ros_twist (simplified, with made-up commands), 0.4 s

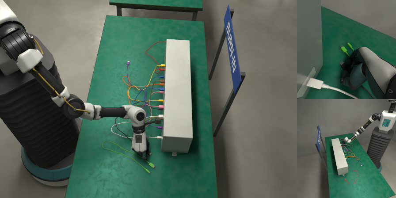R 283 -667 0, 19 -22 -96, -75 -66 0, 11, tips 17 29 107, 17 65 108, 6 43 72, -10 40 62, -22 39 56. Base. Camera -131 -1110 1344, 39 42 -82, 77 -64 3

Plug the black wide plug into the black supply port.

twist: {linear: {x: 0.000, y: 0.000, z: -0.016}, angular: {x: 0.00, y: 0.00, z: 0.00}}
gripper: {position: 0.009}
thumb: {thumb_x: 0.000, thumb_y: 0.004, thumb_z: -0.001}
index: {index_x: 0.001, index_y: -0.003, index_z: 0.000}
middle: {middle_x: 0.000, middle_y: 0.000, middle_z: 0.003}
ring: {ring_x: 0.000, ring_y: 0.002, ring_z: 0.007}
little: {little_x: 0.000, little_y: 0.001, little_z: 0.004}
cmd_vel: {linear: {x: 0.000, y: 0.000}, angular: {z: 0.000}}
